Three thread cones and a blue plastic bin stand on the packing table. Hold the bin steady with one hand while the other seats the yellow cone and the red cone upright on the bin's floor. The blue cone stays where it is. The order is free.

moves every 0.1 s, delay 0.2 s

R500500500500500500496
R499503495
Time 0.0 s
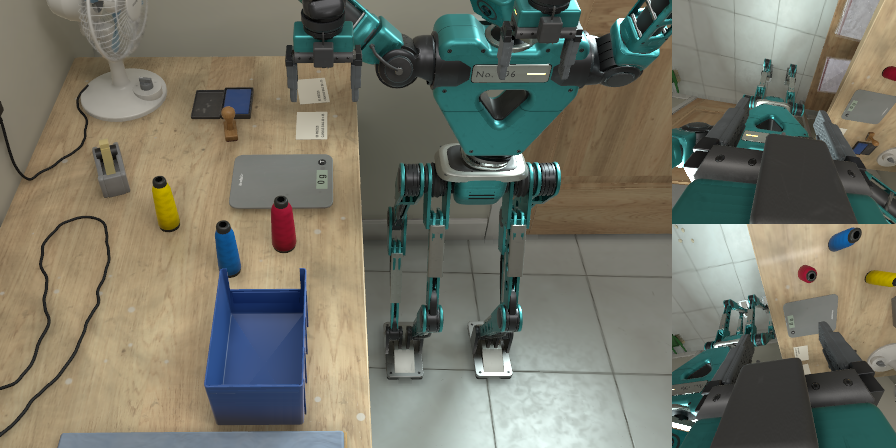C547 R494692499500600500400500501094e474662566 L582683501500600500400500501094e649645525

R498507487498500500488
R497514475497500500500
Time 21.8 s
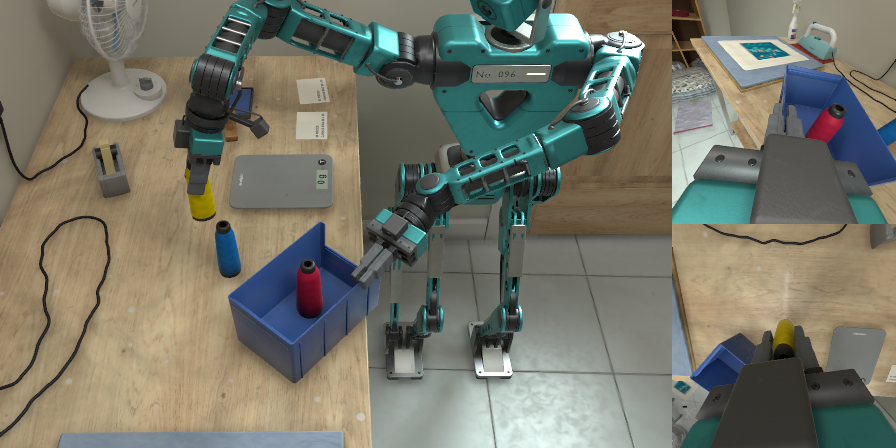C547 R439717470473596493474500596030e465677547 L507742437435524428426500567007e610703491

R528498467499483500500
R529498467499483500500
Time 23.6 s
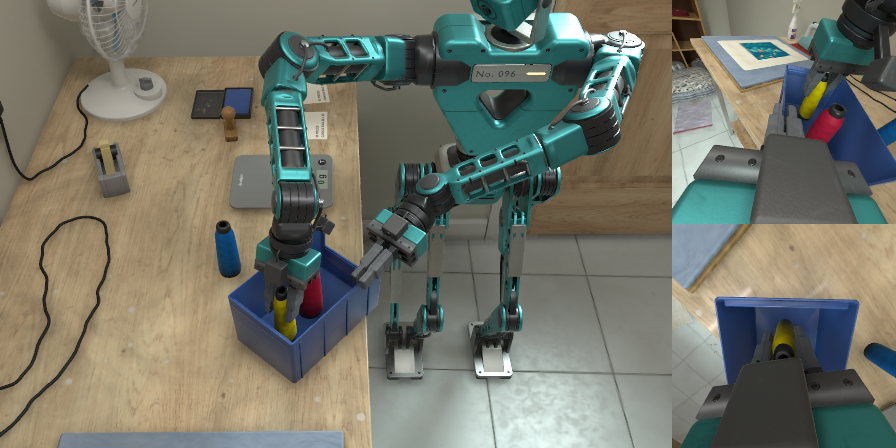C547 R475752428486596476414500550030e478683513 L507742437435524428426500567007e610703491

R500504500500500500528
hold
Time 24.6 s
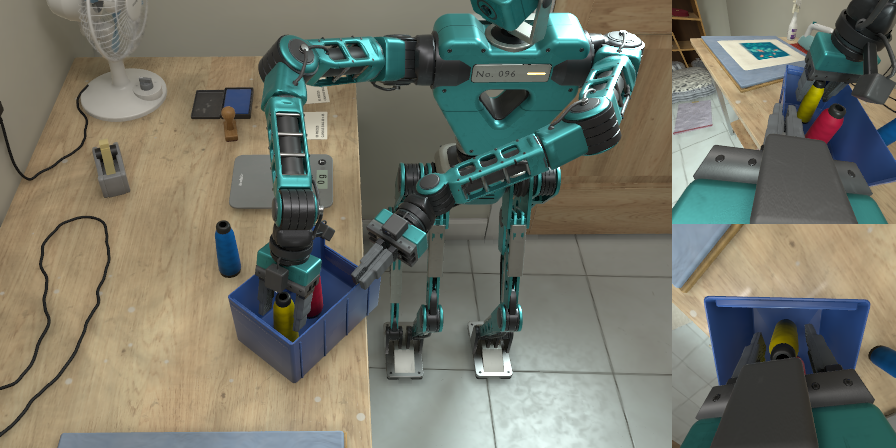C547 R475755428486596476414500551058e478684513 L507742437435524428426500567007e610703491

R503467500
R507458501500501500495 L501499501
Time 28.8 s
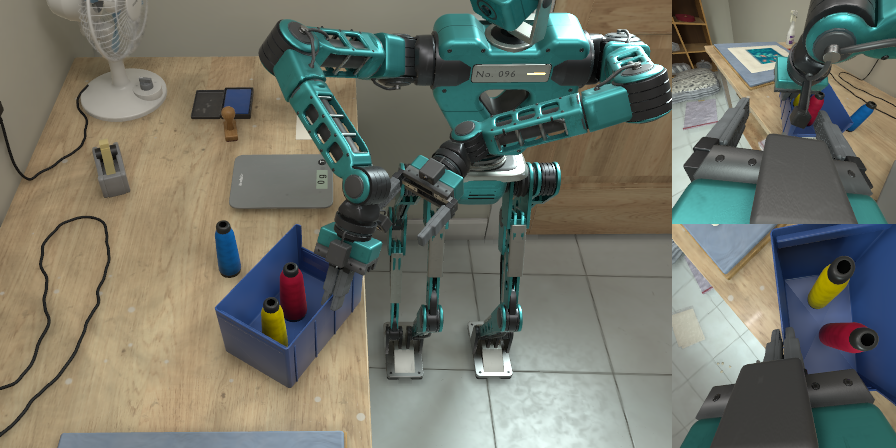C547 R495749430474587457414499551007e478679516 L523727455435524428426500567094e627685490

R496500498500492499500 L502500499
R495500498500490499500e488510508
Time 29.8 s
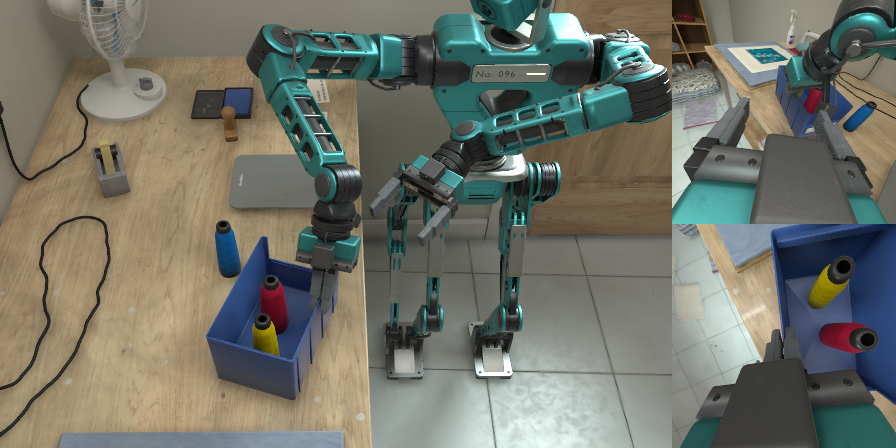C547 R491749428486586452404500527007e472684521 L523727455435524428426500567094e627685490

R496500495500494500500
R495499494500494500500
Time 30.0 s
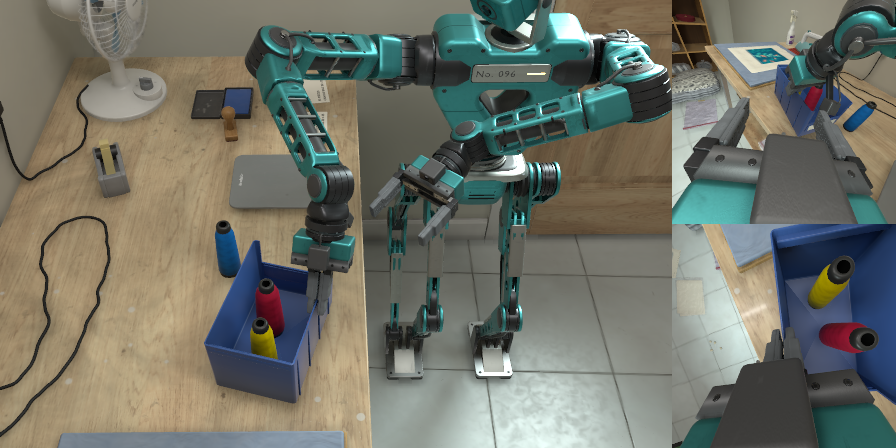C547 R489749427489586451402500522007e471685522 L523727455435524428426500567094e627685490

R495499494500493500500
R495500494500493500500
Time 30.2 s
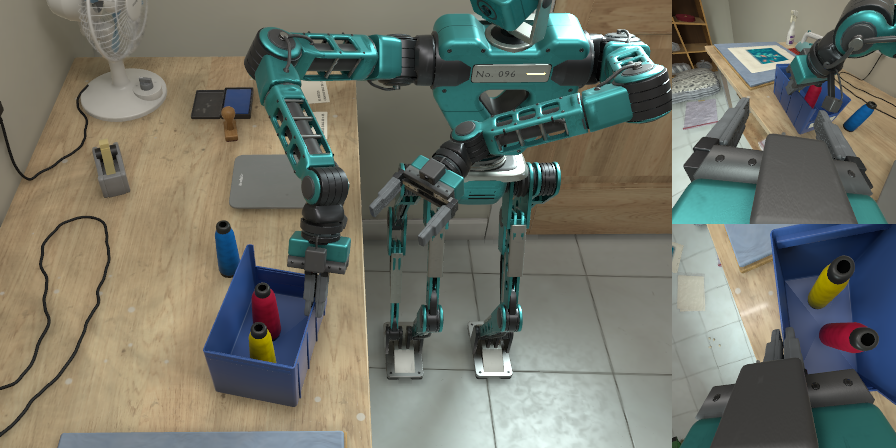C547 R488749426491586450402500518007e471686522 L523727455435524428426500567094e627685490

R495500495500493500500
R496500495500493499500
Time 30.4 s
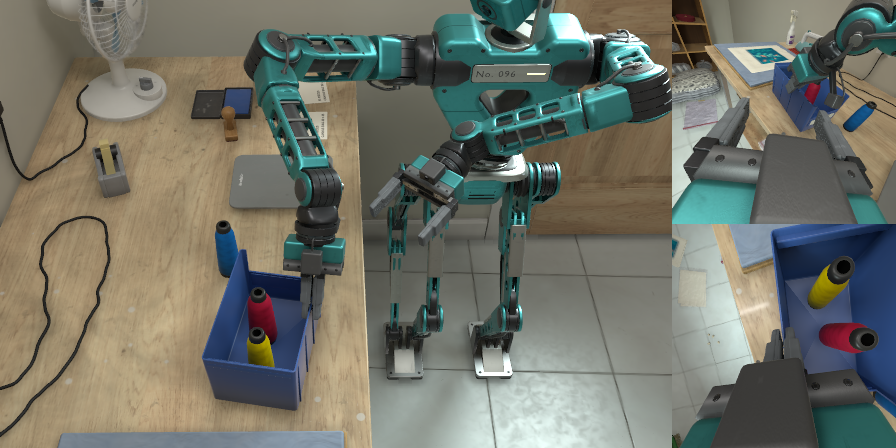C547 R487749425493586450401500512007e470687521 L523727455435524428426500567094e627685490

R497500496501495499500
R498500498501496500500
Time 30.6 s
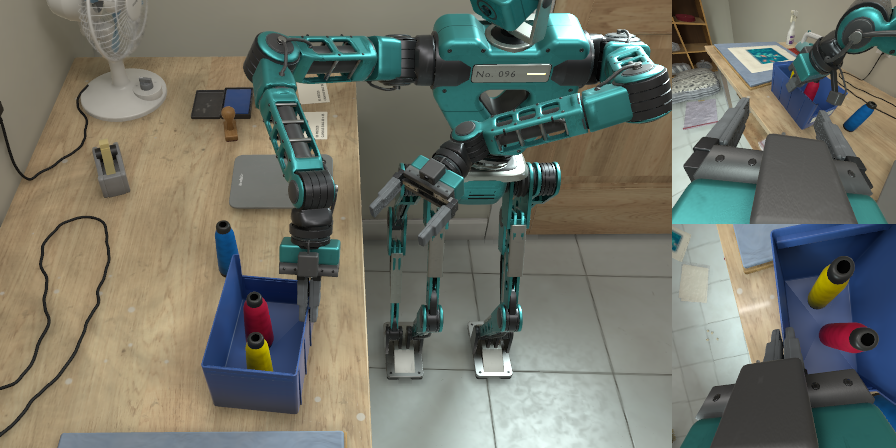C547 R486749423496586450400500507007e470688521 L523727455435524428426500567094e627685490

R499500499501496500500
R499500499500497500533
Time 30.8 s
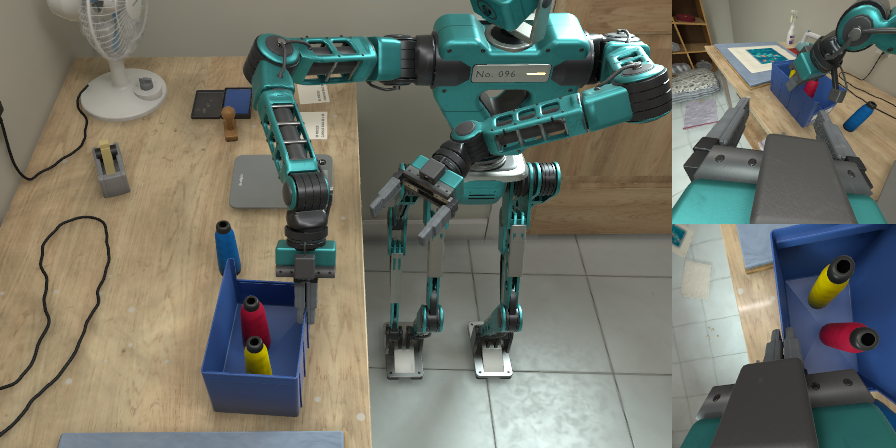C547 R485749422498586450400500503007e470689521 L523727455435524428426500567094e627685490

hold
hold
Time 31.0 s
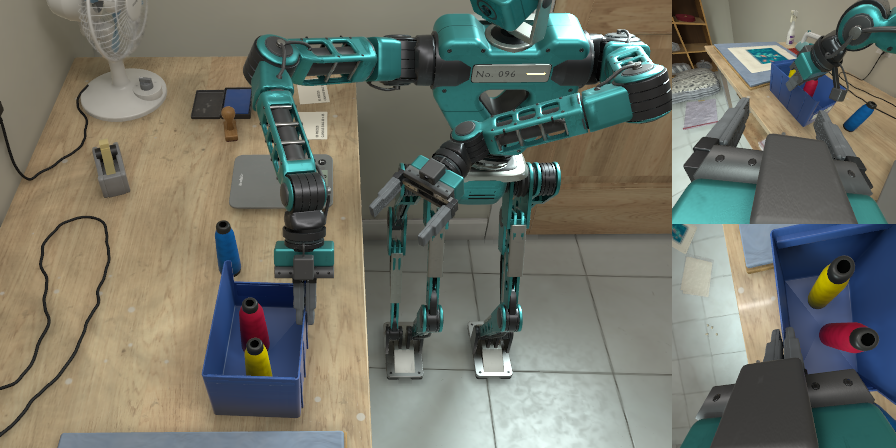C547 R485749422499586450400500501007e470689521 L523727455435524428426500567094e627685490

hold
R500500500
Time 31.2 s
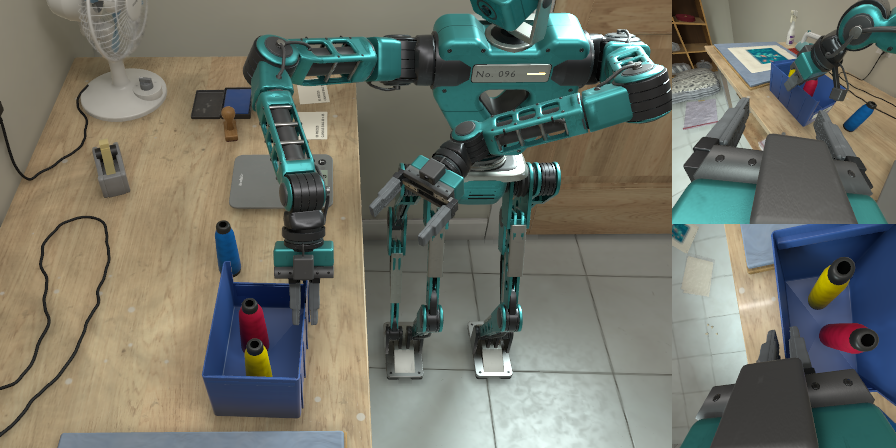C547 R485749422500586449400500500023e470689521 L523727455435524428426500567094e627685490

hold
R500499500
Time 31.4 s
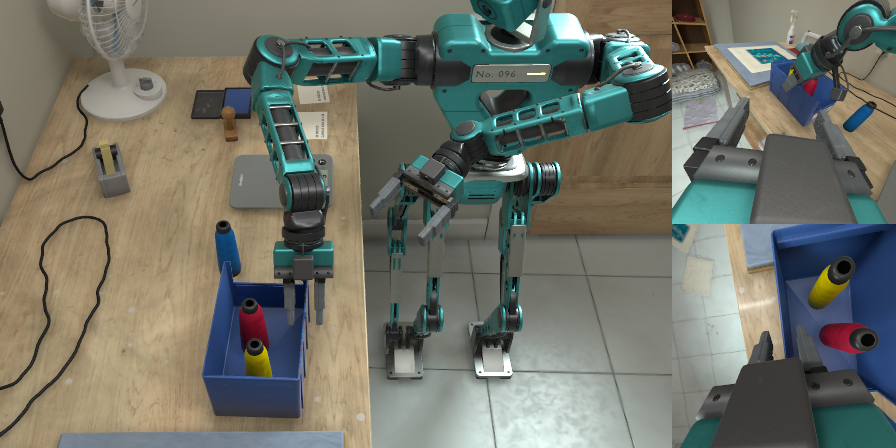C547 R485749422500586450400500500040e470689521 L523727455435524428426500567094e627685490

R500493500
R500485500
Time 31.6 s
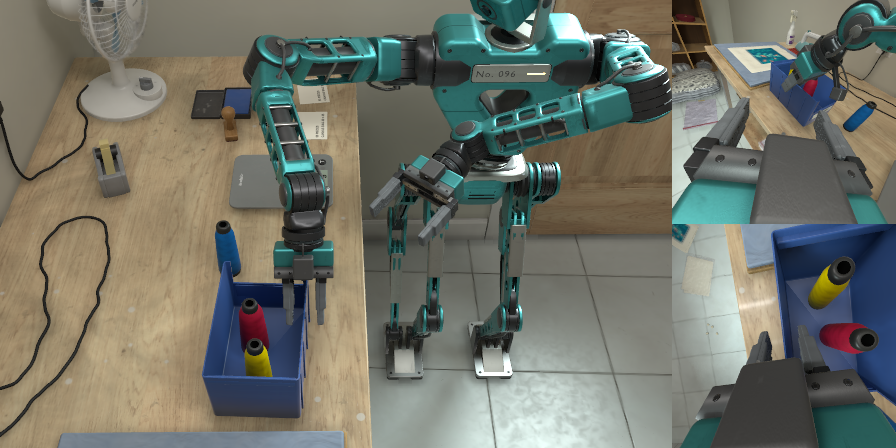C547 R485749422500586450400500500040e470689521 L523727455435524428426500567094e627685490

R501474501
R501465503501500500525
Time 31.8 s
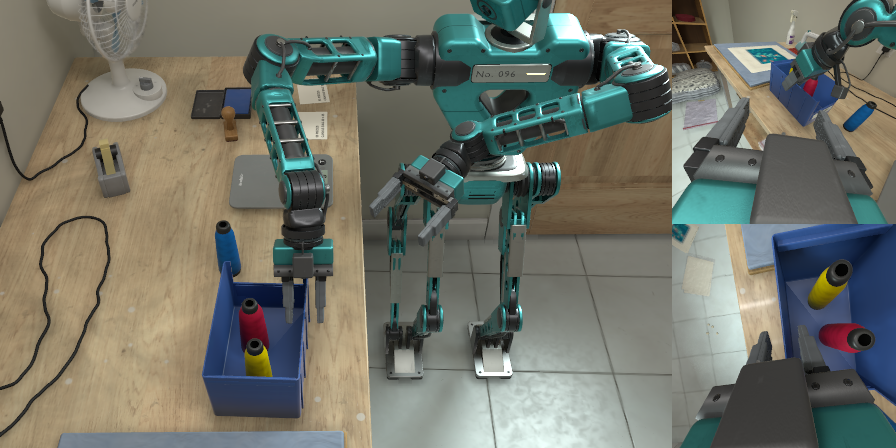C547 R485747422500586450400500500040e470689521 L523727455435524428426500567094e627685490

R503460507
R504459511500500500540e499490510
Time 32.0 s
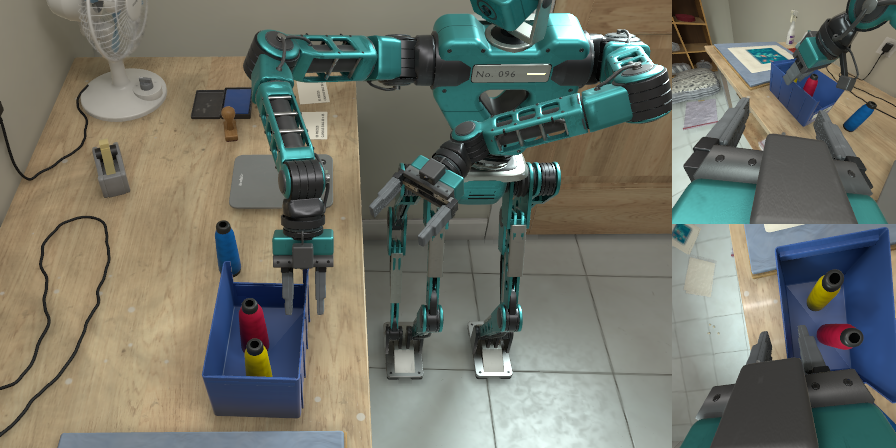C547 R485740422500586450400500500040e470687522 L523727455435524428426500567094e627685490

R504462512500500500540
R503467512500500500540
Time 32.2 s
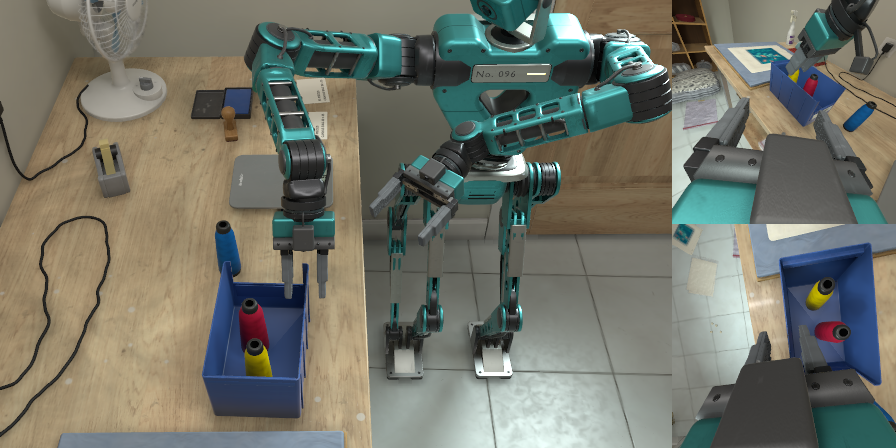C547 R486731424500587450400500500047e471684523 L523727455435524428426500567094e627685490

R503475508500500500534
R502484506
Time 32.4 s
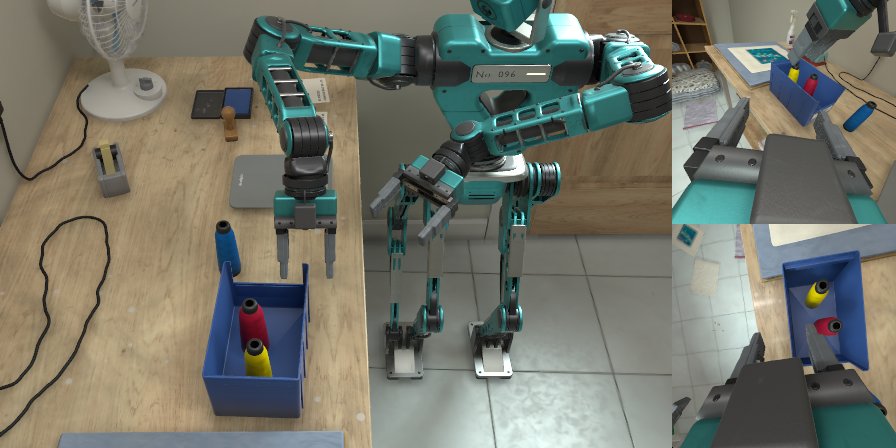C547 R486723427500587450400500500065e470682526 L523727455435524428426500567094e627685490

R501492503
hold
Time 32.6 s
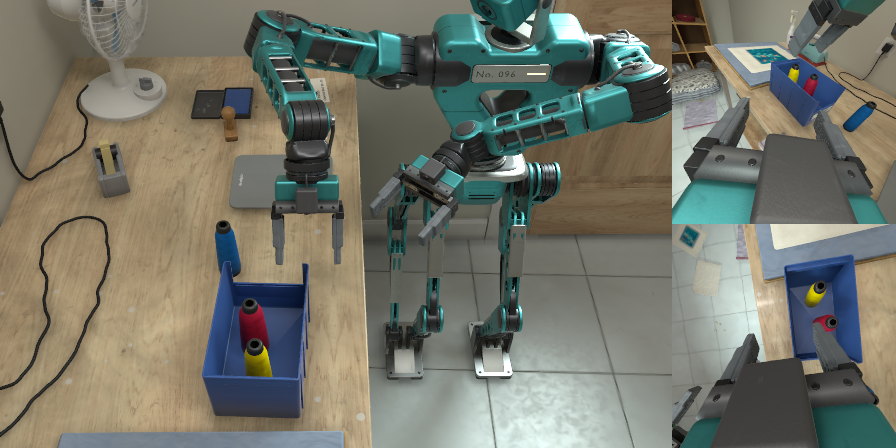C547 R487718429500587450400500500083e470680527 L523727455435524428426500567094e627685490

hold
hold
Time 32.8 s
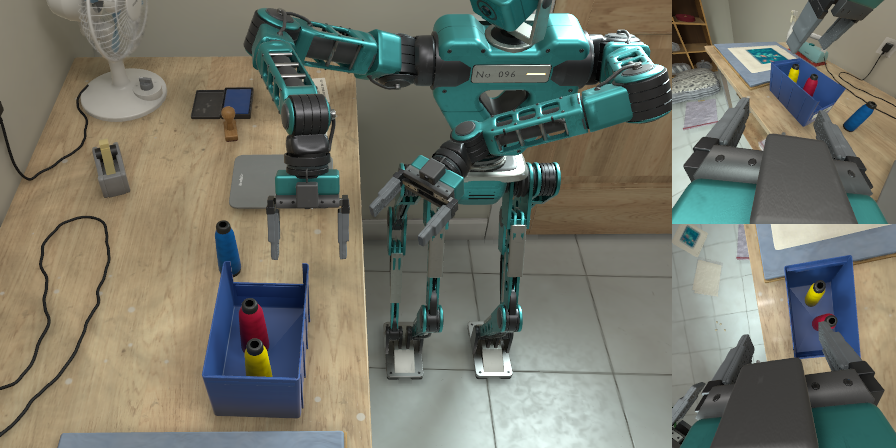C547 R487716429500587450400500500094e471679528 L523727455435524428426500567094e627685490

hold
hold
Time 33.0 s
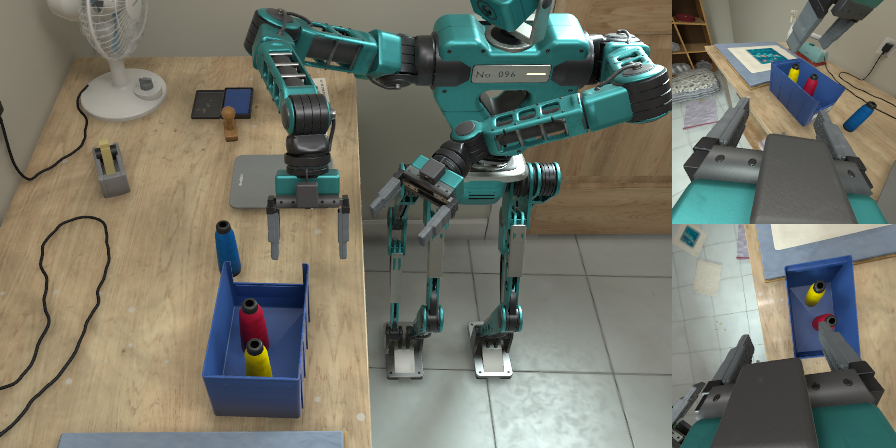C547 R487717429500587450400500500094e471679528 L523727455435524428426500567094e627685490

hold
hold
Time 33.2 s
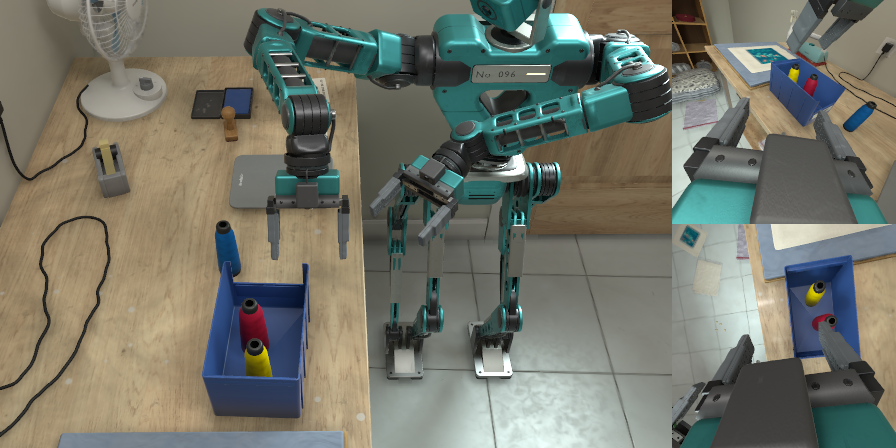C547 R487717429500587450400500500094e471679528 L523727455435524428426500567094e627685490

hold
hold
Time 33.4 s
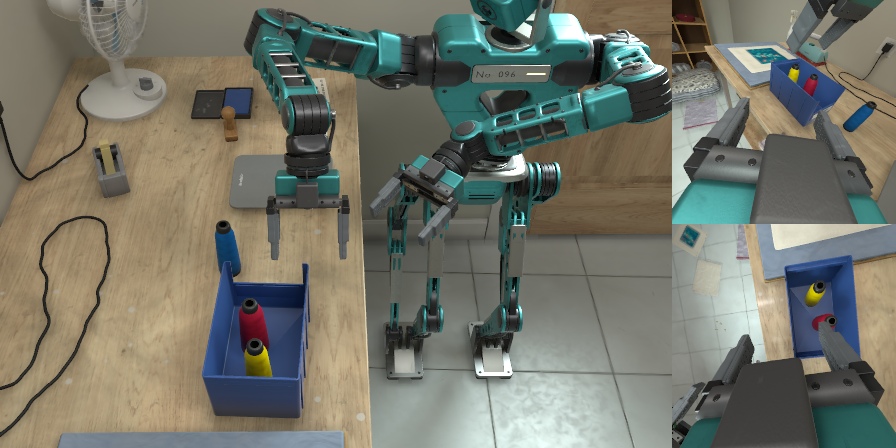C547 R487717429500587450400500500094e471679528 L523727455435524428426500567094e627685490

hold
hold
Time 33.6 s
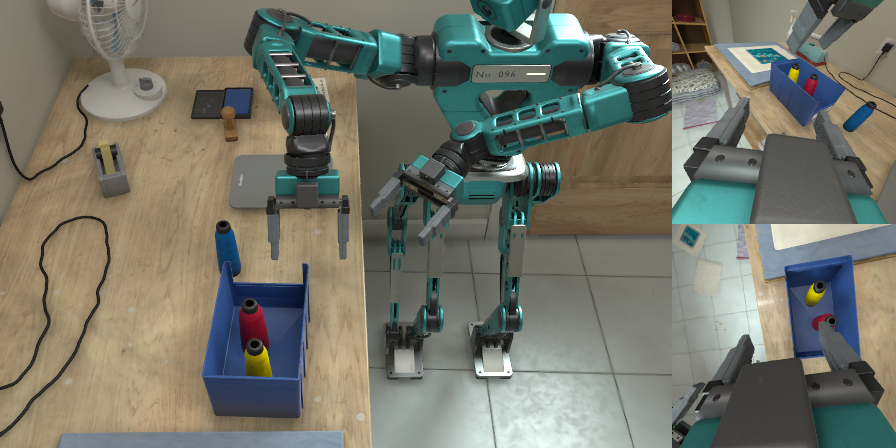C547 R487717429500587450400500500094e471679528 L523727455435524428426500567094e627685490

done
